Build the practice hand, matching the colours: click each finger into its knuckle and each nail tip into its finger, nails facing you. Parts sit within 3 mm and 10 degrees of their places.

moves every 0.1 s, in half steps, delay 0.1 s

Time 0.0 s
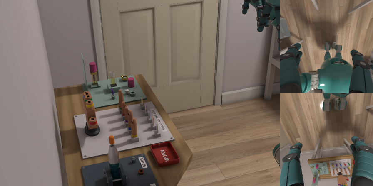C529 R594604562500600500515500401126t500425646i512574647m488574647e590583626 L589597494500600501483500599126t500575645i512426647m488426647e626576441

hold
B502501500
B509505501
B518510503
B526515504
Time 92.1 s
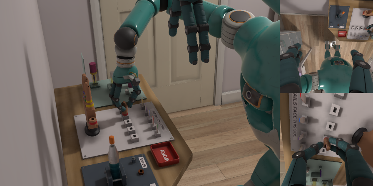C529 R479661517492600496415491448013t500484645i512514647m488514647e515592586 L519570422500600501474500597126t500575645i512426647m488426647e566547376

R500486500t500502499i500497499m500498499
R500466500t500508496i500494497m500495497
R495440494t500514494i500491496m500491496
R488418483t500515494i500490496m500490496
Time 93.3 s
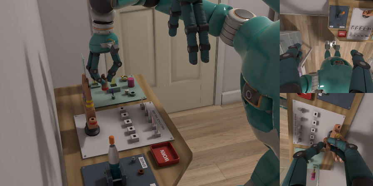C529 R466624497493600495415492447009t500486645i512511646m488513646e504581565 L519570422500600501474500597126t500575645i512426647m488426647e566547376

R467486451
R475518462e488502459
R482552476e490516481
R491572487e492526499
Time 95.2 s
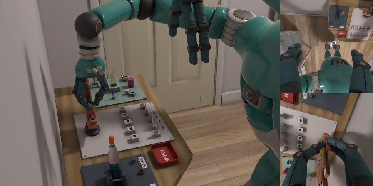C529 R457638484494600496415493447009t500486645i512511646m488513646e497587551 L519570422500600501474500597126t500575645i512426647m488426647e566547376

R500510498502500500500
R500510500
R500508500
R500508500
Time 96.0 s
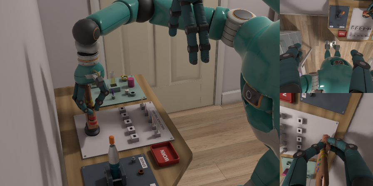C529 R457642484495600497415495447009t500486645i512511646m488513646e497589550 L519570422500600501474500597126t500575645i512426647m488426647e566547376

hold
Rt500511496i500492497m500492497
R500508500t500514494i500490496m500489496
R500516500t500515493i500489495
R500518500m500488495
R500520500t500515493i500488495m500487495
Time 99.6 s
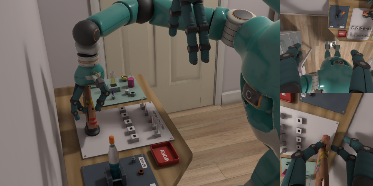C529 R457643484495600497415495447038t500481645i512554647m488518646e497590550 L519570422500600501474500597126t500575645i512426647m488426647e566547376

R500470500
R500458500e503476494
R502452500500498500500e505470493
R514466505500496500500i500501500e507482509
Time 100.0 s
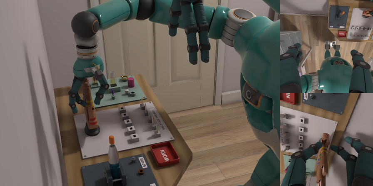C529 R457636484495600497415495447039t500481645i512557647m488518646e497587549 L519570422500600501474500597126t500575645i512426647m488426647e566547376

R533486513502492500500e506496524
R556506519502482498500e510500539
R575526525502472498500e513506551
R583536529502468498500e515508555
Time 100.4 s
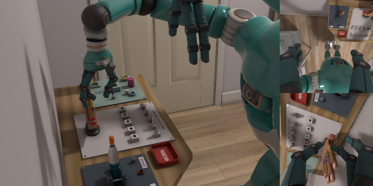C529 R466634487496600498421495439039t500481645i512557647m488518646e499585554 L519570422500600501474500597126t500575645i512426647m488426647e566547376

R585538531502468498500e517506551
R585540529502468498500
R585542529504468496500
R583542529504468496500
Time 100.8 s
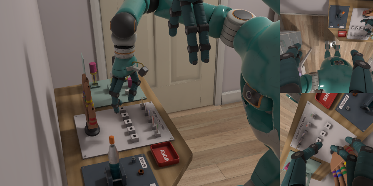C529 R485643493497600499439497421039t500481645i512557647m488518646e503586566 L519570422500600501474499597126t500575645i512426647m488426647e566547376

R579546527502470496500
R566552524502474496500
R554556519502480498500
R531554509500490498500
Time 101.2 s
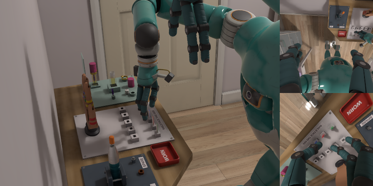C529 R501654499499600500457500410039t500481645i512557647m488518646e505590572 L519570422500600501474499597126t500575645i512426647m488426647e566547376

R512546503e498514500
R502532502
R500518500
R500510498
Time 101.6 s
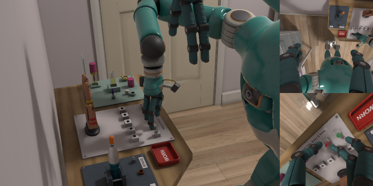C529 R504663500500600500459500409039t500481645i512557647m488518646e505593573 L519570422500600501474500597126t500575645i512426647m488426647e566547376

hold
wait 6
R498502502
hold
R500500502
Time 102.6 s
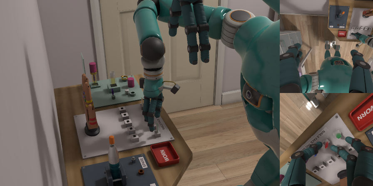C529 R503664499500600500459500409039t500481645i512557647m488518646e505594573 L519570422500600501474500597126t500575645i512426647m488426647e566547376

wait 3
Rt500503500m500497500
hold
Rt500503500
Rt500504499m500497499
Rm500497499
Rt500504499m500497499
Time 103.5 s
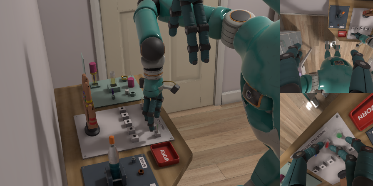C529 R503663500500600500459500409033t500486645i512557647m488514646e505594573 L519570422500600501474500597126t500575645i512426647m488426647e566547376

Rt500503500m500497500
Rt500503500
Rt500503500m500497500
Rt500504499m500497499
Rt500504499m500496499
Rt500504499
Rt500504499m500497499
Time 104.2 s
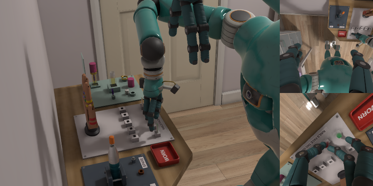C529 R503664500500600500459500409024t500492644i512557647m488509645e505594573 L519570422500600501474500597126t500575645i512426647m488426647e566547376

Rt500504499m500497499
Rt500504499m500497499
hold
Rt500504499m500496499
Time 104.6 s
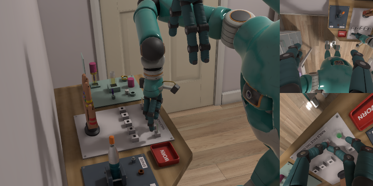C529 R503664500500600500459500409020t500495643i512557647m488507644e505594573 L519570422500600501474500597126t500575645i512426647m488426647e566547376

hold
Rm500496498
R500498500
R498488500t500504498
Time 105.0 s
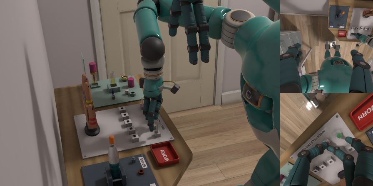C529 R503663500500600500459500409019t500496643i512557647m488507645e505594573 L519570422500600501474500597126t500575645i512426647m488426647e566547376

R496472498
R481456492500498502500
R463446485
R444442479498496504500
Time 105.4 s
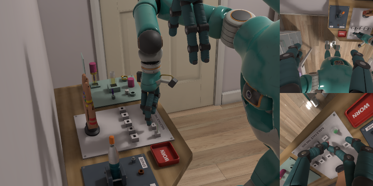C529 R501656499499600500460500409018t500497643i512557647m488508644e505592573 L519570422500600501474500597126t500575645i512426647m488426647e566547376

R429442474499496506500
R423442473499498506500
R423442471498496504500e489480467
R421442471496496504500e488480461
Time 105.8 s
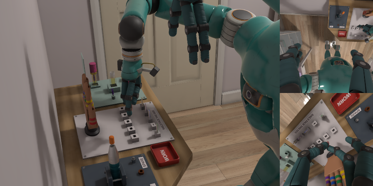C529 R485643493496600499462497408018t500497643i512557647m488508644e503588568 L519570422500600501474500597126t500575645i512426647m488426647e566547376

R423444471497496506500e488482459
R427450472499498506500
R431454474499498506500
R446468481
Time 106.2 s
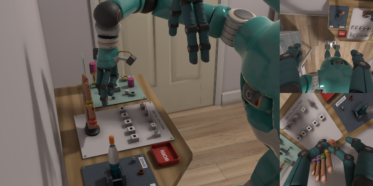C529 R469631487493600497464494407018t500497643i512557647m488508644e500584559 L519570422500600501474500597126t500575645i512426647m488426647e566547376

R463482485
R479506492500500502500
R494522499
R500526502
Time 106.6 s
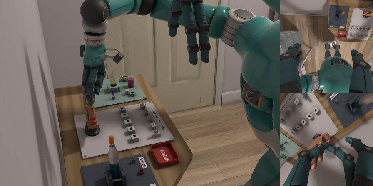C529 R461629485492600496465493407018t500497643i512557647m488508644e499584553 L519570422500600501474500597126t500575645i512426647m488426647e566547376

R500518500498500502500
R500510500
R500504500500500500500
R500502500
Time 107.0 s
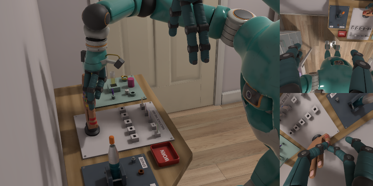C529 R461633485491599496465492407018t500497643i512557647m488508644e498586554 L519570422500600501474500597126t500575645i512426647m488426647e566547376

hold
hold
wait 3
R496502500498504502500
R492502501496506504500
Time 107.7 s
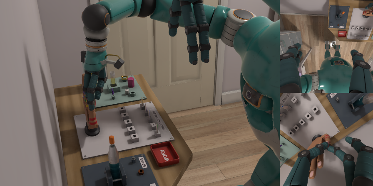C529 R461633485491599496465493407018t500497643i512557647m488508644e498586554 L519570422500600501474500597126t500575645i512426647m488426647e566547376

R490502499496504502500
R490502497
R492506499
R496508500
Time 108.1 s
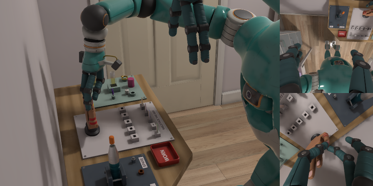C529 R459634484489599494462490408018t500497643i512557647m488508644e498587554 L519570422500600501474500597126t500575645i512426647m488426647e566547376

R500508500
R500506500
hold
hold
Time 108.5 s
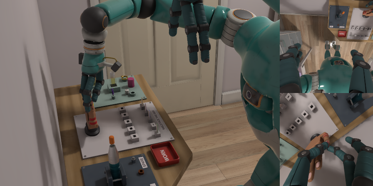C529 R459635484489599494462490408018t500497643i512557647m488508644e498587554 L519570422500600501474500597126t500575645i512426647m488426647e566547376

R498504496t500501499m500493498
R497506494t500501498m500488497
R498510496t500502497m500484495
R498514498m500482493
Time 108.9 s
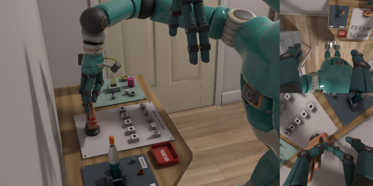C529 R459635484489599494462490408018t500496642i512557647m488505644e498587554 L519570422500600501474500597126t500575645i512426647m488426647e566547376

R500516500t500504498m500481491
R500518500t500507499m500483490
Re500500500
R500508502
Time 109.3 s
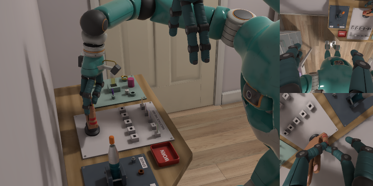C529 R458637483488599494463490408018t500494643i512557647m488501644e498588554 L519570422500600501474500597126t500575645i512426647m488426647e566547376

R500504502m500502499
R498500500m500502498
R498500500m500501496
Rm500497495
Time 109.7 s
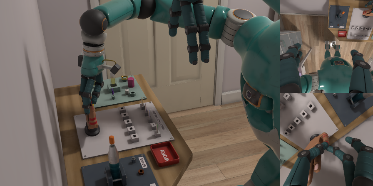C529 R458636484489599494462490408017t500497643i512557647m488506644e498587553 L519570422500600501474500597126t500575645i512426647m488426647e566547376

Rm500492494
Rt500505499m500488495
Rt500491502i500509500m500502498
Rt500479502i500505501m500513499
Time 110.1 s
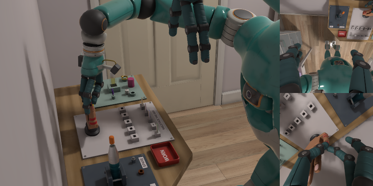C529 R458636484489599494462490408017t500498643i512558647m488507643e498587554 L519570422500600501474500597126t500575645i512426647m488426647e566547376

Rt500481501i500505502m500511498
Rt500480500i500505501m500514500
Rt500495500i500506500m500507503
Rt500502501i500508499m500502505
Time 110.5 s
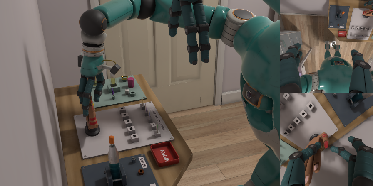C529 R458636484489599494462490408050t500476644i512567648m488519641e498587553 L519570422500600501474500597126t500575645i512426647m488426647e566547376

Rt500506501i500506499m500497504
Rm500497503
Rm500497501
hold
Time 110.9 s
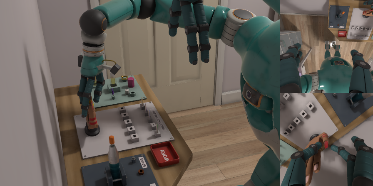C529 R458636484489599494462490408048t500480645i512574647m488519646e498587553 L519570422500600501474500597126t500575645i512426647m488426647e566547376

hold
R500486500
R502472504
R513470513
R529482528502502498500
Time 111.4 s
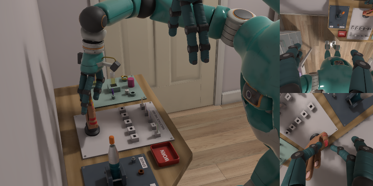C529 R459633484489599494462490408048t500481645i512574647m488518646e498586553 L519570422500600501474500597126t500575645i512426647m488426647e566547376

R546502544502502496500
R559526557504502496500e524500566
R564540565503502494500e528504572
R564544565503500494500e530508568
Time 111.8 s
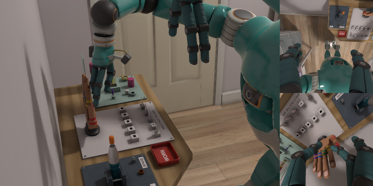C529 R468634493491599496461492408048t500481645i512574647m488518646e502585564 L519570422500600501474499597126t500575645i512426647m488426647e566547376

R564546563503500494500
R566548562503502494500
R564546563503502494500
R562548563503502494500
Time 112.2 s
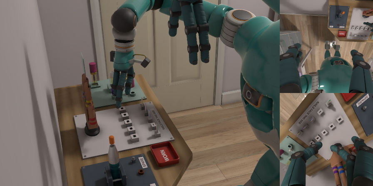C529 R483644507494600498460496408048t500481645i512574647m488518646e510587578 L519570422500600501474499597126t500575645i512426647m488426647e566547376

R559554557503502494500
R550554548503500494500
R533552531
R515546515
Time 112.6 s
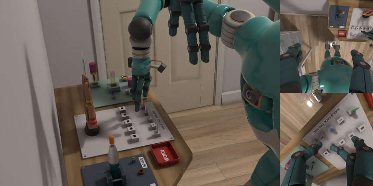C529 R496655519498600501459500409048t500481645i512574647m488518646e518589590 L519570422500600501474499597126t500575645i512426647m488426647e566547376

R505532506
R500520502
R500512500
hold
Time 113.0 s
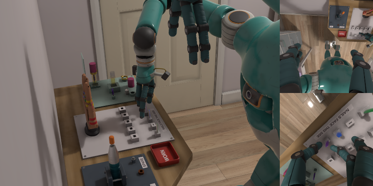C529 R498663521499600501459500409048t500481645i512574647m488518646e519592591 L519570422500600501474499597126t500575645i512426647m488426647e566547376

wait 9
Rt500503500m500497500
hold
Rt500504500
Rt500504500m500496499
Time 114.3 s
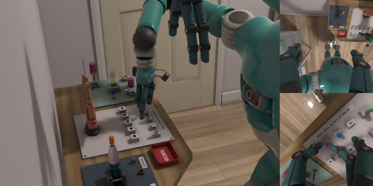C529 R498664521499600501459500409045t500483645i512574647m488516646e519592591 L519570422500600501474500597126t500575645i512426647m488426647e566547376

Rt500504499m500496499
Rt500504499
Rt500504499m500497499
Rt500504499m500497499
Rt500504499m500497499
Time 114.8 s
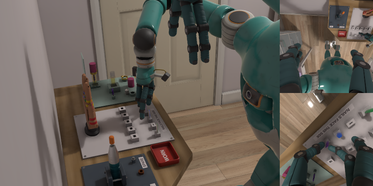C529 R498664521499600501459500409036t500489644i512574647m488511645e519592591 L519570422500600501474500597126t500575645i512426647m488426647e566547376

Rt500504499m500497499
Rt500504499m500497499
Rt500504499
Rt500504499m500497500
Rt500504499
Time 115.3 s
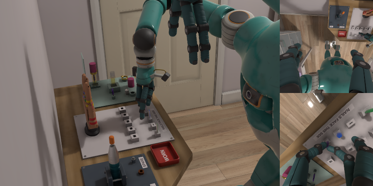C529 R498664521499600501459500409030t500494643i512574647m488508644e519592591 L519570422500600501474500597126t500575645i512426647m488426647e566547376

hold
Rm500497499
Rt500503500m500496498
hold
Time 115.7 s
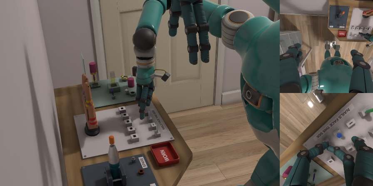C529 R498663521499600501459500409027t500496644i512574647m488507645e519592591 L519570422500600501474500597126t500575645i512426647m488426647e566547376

hold
R500484498t500503498m500496498
R496464498
R480438496e502478496
R459420490498498502500e497472488
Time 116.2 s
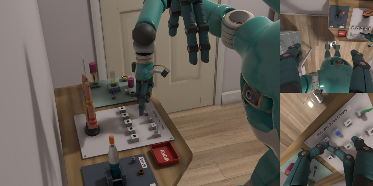C529 R497658521499600501459500409026t500497643i512574647m488507644e519591591 L519570422500600501474500597126t500575645i512426647m488426647e566547376

R442416485498496504500
R434422482498496504500
R428426482498498504500
R426426482499498506500
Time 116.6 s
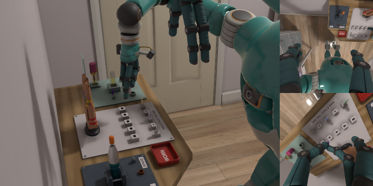C529 R484640518497600499462498408027t500497643i512574647m488507644e517586587 L519570422500600501474500597126t500575645i512426647m488426647e566547376

R426428480499496506500
R424428481499496506500
R426432482499498506500e476478454
R430440482499498506500
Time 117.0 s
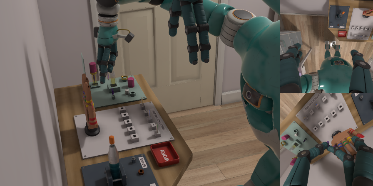C529 R467624514493600497464495407026t500497643i512574647m488507644e511583578 L519570422500600501474500597126t500575645i512426647m488426647e566547376

R440458485
R453482488500498502500
R471510493
R488532497500500502500
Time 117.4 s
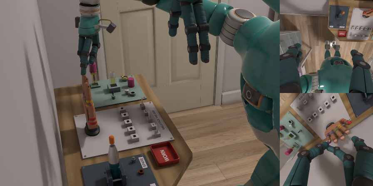C529 R455617511491600497465494406026t500497643i512574647m488507644e506580569 L519570422500600501474500597126t500575645i512426647m488426647e566547376

R496534500
R500522502
R502512500
R500506500
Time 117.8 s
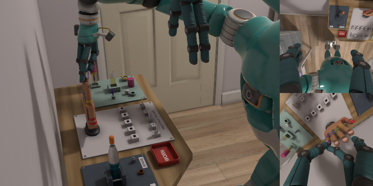C529 R455623511491599497465494406026t500497643i512574647m488507644e505583569 L519570422500600501474500597126t500575645i512426647m488426647e566547376

R500502500
hold
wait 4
R494500499500502500500
R490500497500504500500
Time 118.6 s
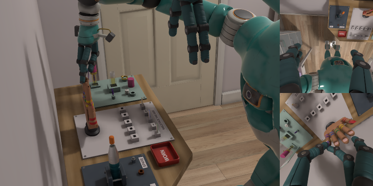C529 R454623511490599497465494406026t500497643i512574647m488507644e505583569 L519570422500600501474500597126t500575645i512426647m488426647e566547376

R488502495
R490504497
R494506499
R496506500
